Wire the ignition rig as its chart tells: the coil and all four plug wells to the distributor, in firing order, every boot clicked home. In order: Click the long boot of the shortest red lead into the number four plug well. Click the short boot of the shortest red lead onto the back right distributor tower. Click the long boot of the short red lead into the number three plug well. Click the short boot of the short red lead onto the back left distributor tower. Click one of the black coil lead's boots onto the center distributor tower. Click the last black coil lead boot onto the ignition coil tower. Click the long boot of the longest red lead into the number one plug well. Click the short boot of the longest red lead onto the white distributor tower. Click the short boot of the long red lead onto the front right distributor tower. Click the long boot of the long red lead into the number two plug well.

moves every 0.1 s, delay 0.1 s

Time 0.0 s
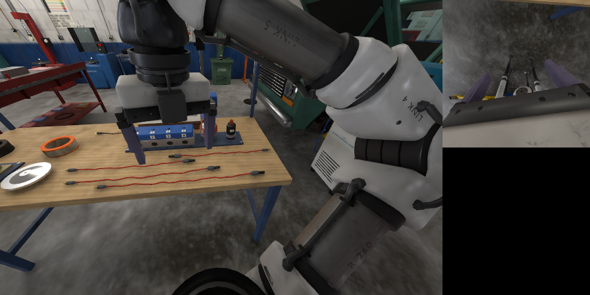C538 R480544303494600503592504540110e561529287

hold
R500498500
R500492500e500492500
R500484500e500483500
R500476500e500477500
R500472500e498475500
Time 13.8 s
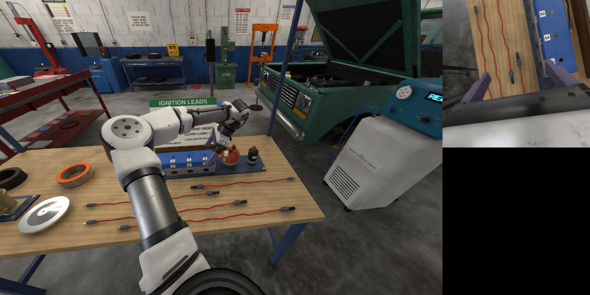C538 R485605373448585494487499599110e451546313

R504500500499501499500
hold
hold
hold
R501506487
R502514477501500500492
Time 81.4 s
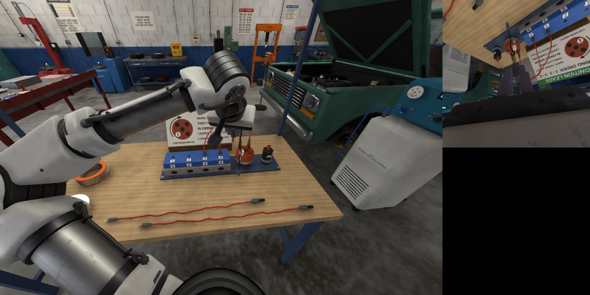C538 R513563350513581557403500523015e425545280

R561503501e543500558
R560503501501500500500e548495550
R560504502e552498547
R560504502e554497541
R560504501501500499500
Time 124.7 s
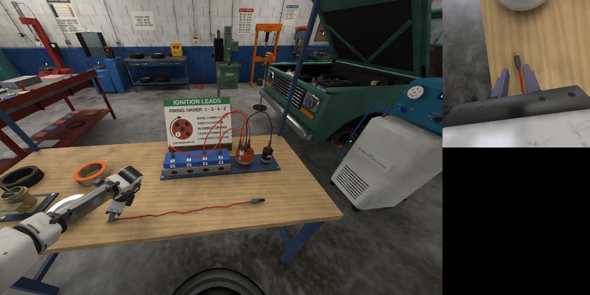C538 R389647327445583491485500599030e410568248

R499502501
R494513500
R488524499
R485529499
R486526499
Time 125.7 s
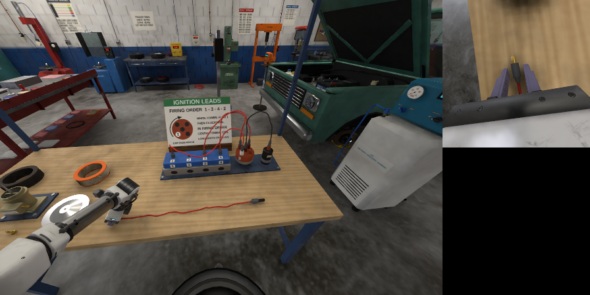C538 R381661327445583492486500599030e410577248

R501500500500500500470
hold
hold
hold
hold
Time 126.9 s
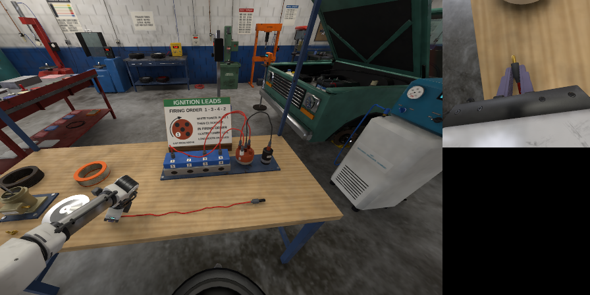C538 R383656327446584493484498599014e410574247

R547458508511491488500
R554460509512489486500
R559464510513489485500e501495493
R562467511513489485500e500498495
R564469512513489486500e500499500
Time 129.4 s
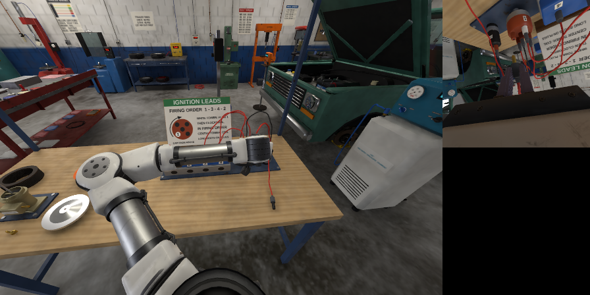C538 R534595375516557581402499521014e436567308

R510539557e522525521
R508537553e521521518
R507533547
R505527539
R503521530
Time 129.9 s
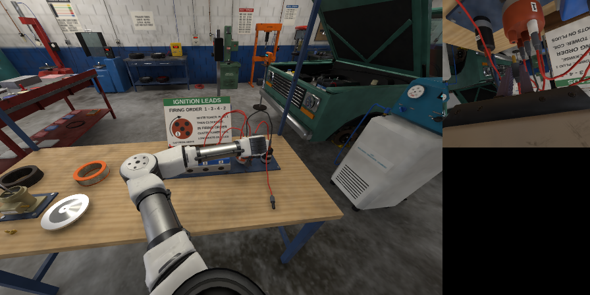C538 R540611402517555582402500520014e447577319

R500513517
hold
hold
hold
hold
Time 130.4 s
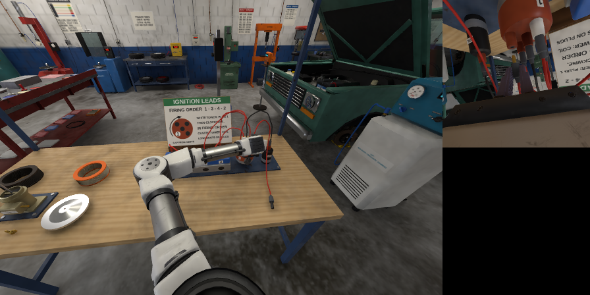C538 R542617410517555582402500520014e451582321

hold
R499500501
R499500501e500496500
hold
hold
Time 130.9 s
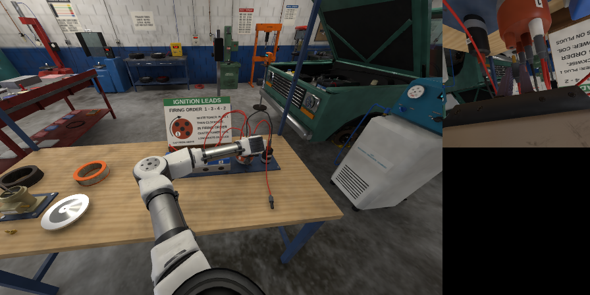C538 R541617410516555582402500520014e451582321

hold
hold
hold
hold
R500507500
R500513500
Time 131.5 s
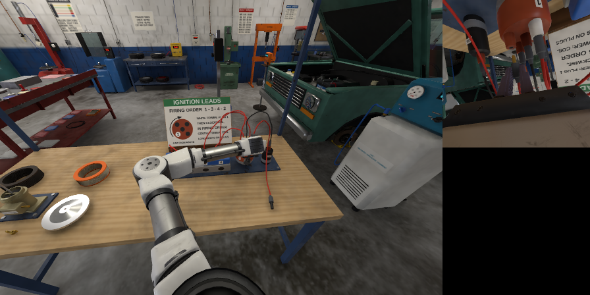C538 R541618410516555582402500520014e451581321

R500515500
R500512500
R500513500
R500516500e501507500
R500518502e503507501
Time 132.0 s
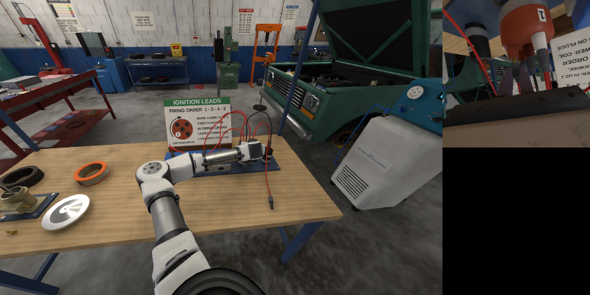C538 R541624411517555582402500520014e451586322

R500518503e503508501
R500518503e502505501
R500514503e502503501
hold
hold
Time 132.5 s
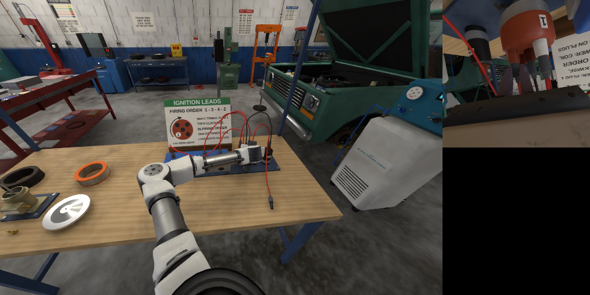C538 R541627411517553583402500520014e451588322

R500509502
R500505501
R500502500
R500499500
hold
R500498500
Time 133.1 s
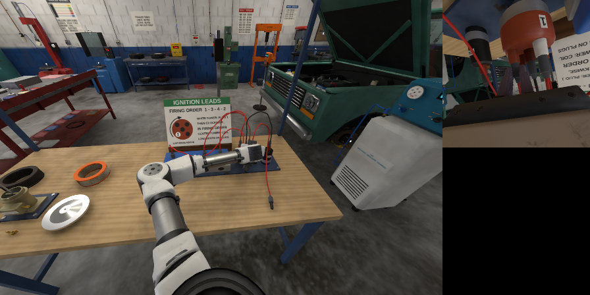C538 R541626410516555582402500520014e451587321

hold
hold
R500500500
R500501500501500500516
R500502500
hold
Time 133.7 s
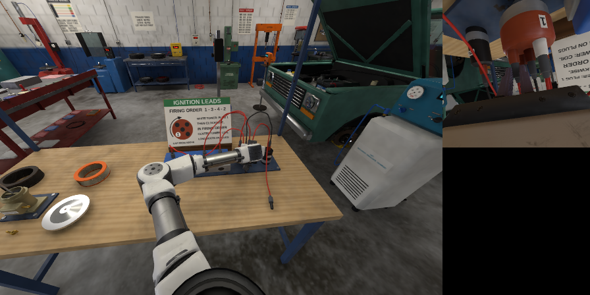C538 R541626410516555582402500520014e451587321

hold
hold
hold
hold
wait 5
R497490486e493492496
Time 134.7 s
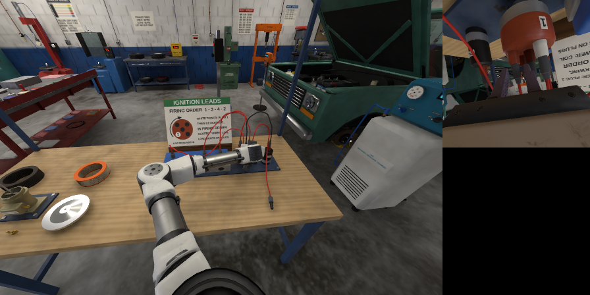C538 R541627410516555582402500520030e451588321

R494479470e485484491
R491469456
R490466450
R489463446498500500500
R489462445496499501500e481470483
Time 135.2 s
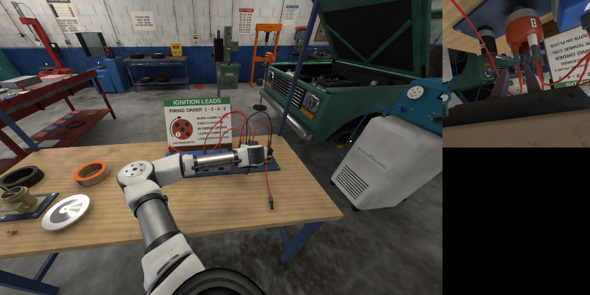C538 R538614392517555582402500520030e443581316

R492465448488499503500e492461489
R497472454478499504500e504461497
R510486463472499505500e518469510
R522500472471499505504e532480522
R529517483470499505500e541493529
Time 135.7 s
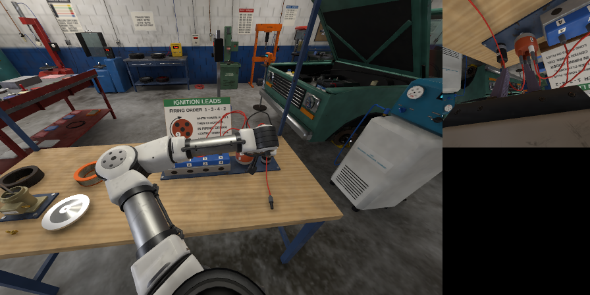C538 R538601369512578561402500518030e441565313

R529528492470499505505e544505530
R527535496470499505500e544513528
R525537497471499505500e543518525
R522538496471499505500e543521522
R520539496471499505500e541522518
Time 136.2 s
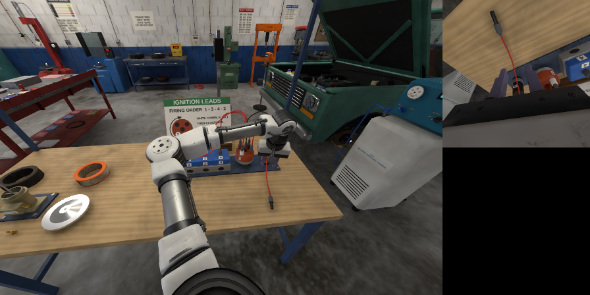C538 R552616365503599514401501516035e462568327

R517539495472499505500
R515539494472499505500
R513539493473499505500
R510538492475499504500e537524506
R506536491481499503500e528514504
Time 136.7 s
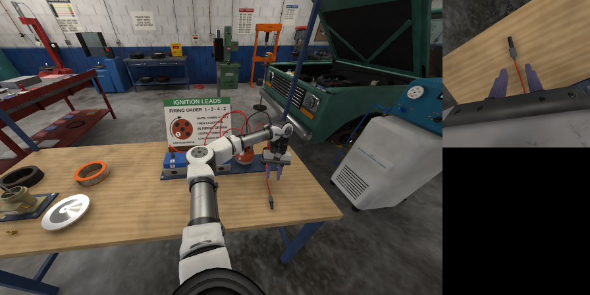C538 R560636362495593464401500514035e484582334

R503532492487499502500e518513501
R501520495493500501500
hold
R500501500
hold
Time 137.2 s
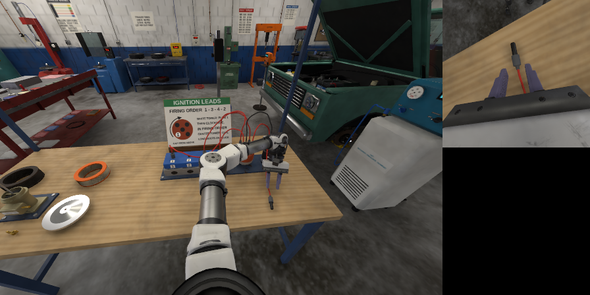C538 R561647359493585449401500513035e493588335

R500502499
R499512494
R499524488
R498528486
R498526488
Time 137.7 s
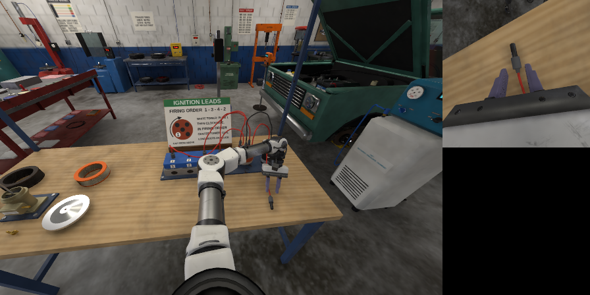C538 R561655355493586449401500513035e491593334

R498520491
R500515493e497505499
R500509496
hold
hold
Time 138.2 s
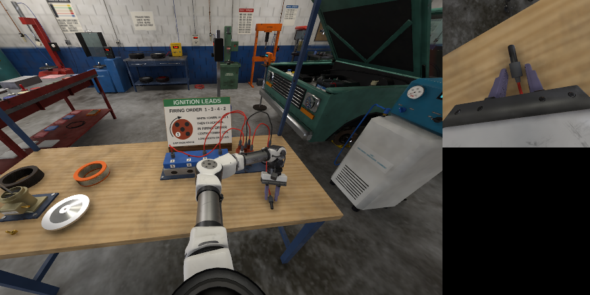C538 R560661352493586449401500513035e489595334

R500500500500500500465
hold
hold
hold
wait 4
R499484500503499500500
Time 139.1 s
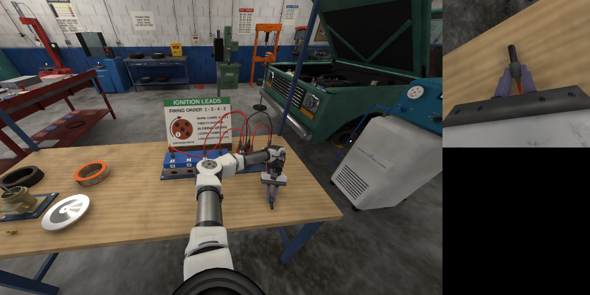C538 R560661352493586449401500513021e489595334

R497468501506499500500
R489454502511498500500e476469500
R479450503515497501500e465462496
R463454504519497501500
R449463504521496501500e441463481
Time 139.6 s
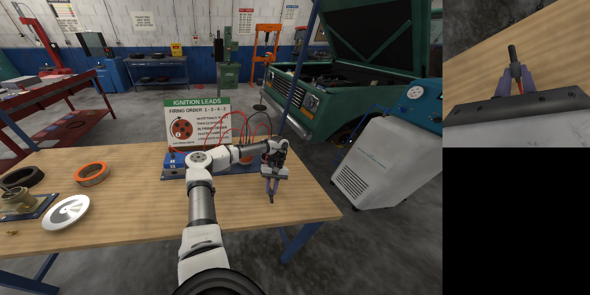C538 R554643353494594465400497510021e474581332

R439476504522496501500e434469472
R434485503522496501500e433475464
R432490503523496501500e435480457
R432490504523496501500
R432490504523496501500
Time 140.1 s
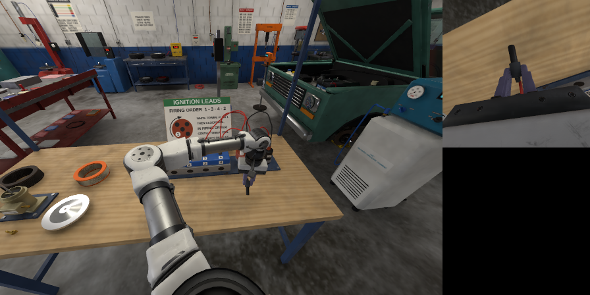C538 R525633355494600500400494501021e447569317

R432490503522496501500e447491439
R433490503522496502500e452494435
R435489504522496502500e459500433
R438490507521496501500e466505433
R441490512520496501500e472509436
